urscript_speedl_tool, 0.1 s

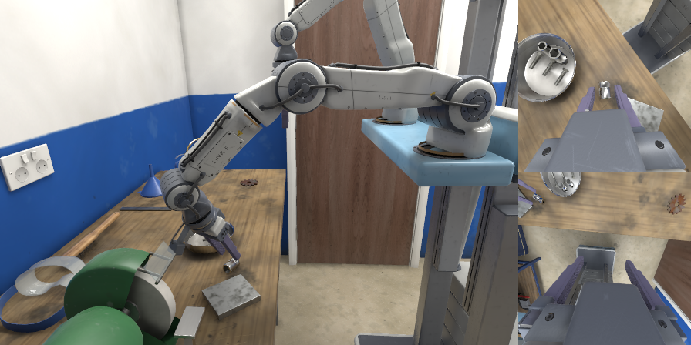R 73 158 943, 0 100 0, 10 0 99, 80. L -96 425 654, 28 87 42, 83 0 -55, 37. Camera 1379, -2 32 95, 100 5 0

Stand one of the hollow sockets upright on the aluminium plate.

speedl(in_tool([0.000, 0.000, 0.000, 0.00, 0.00, 0.00]), a=5) # right
rq_move(0) # right
speedl(in_tool([-0.042, 0.001, 0.072, 0.00, 0.00, 0.00]), a=5) # left
rq_move(138) # left
